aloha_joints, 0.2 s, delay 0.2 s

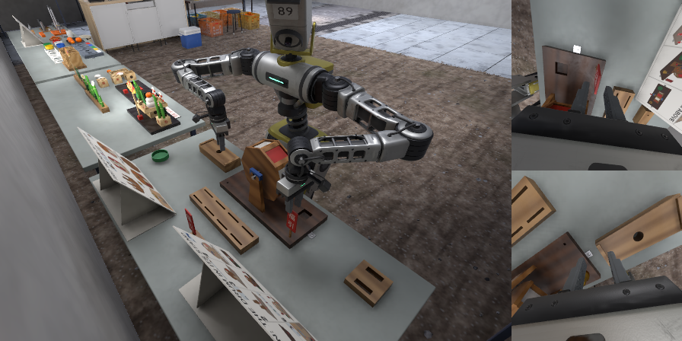R joints 81 45 -94 133 78 -86 -72, 300 -130 152, 0 0 -100, -34 -94 0, 40. L joints 78 79 -83 120 88 -87 -50, 352 332 182, -2 -2 -100, 100 -2 -2, 28. Torso joints 445. Base. Camera 818 706 800, -50 -59 -63, -76 65 -1
[1.367, 1.376, -1.449, 2.090, 1.529, -1.521, -0.875, 0.25, 1.411, 0.781, -1.644, 2.313, 1.362, -1.509, -1.252, 0.37, 0.445, 0.000, 0.000, 0.000]

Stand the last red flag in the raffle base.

[1.439, 1.157, -1.392, 1.957, 1.568, -1.640, -0.790, 0.25, 1.407, 1.144, -1.642, 2.375, 1.365, -1.466, -1.550, 0.37, 0.445, 0.000, 0.000, 0.000]
